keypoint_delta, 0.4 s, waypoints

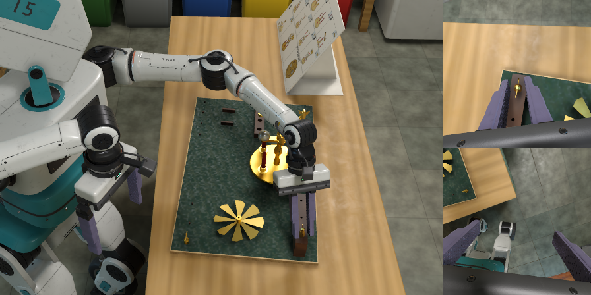R -187 940 696, 0 100 0, -47 0 -88, 128. L 229 1187 857, 10 90 -42, -98 0 -21, 26. Base. Camera 2137, 2 72 69, 100 -2 0

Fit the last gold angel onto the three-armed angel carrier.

L500500500519499504481499496 B500500500
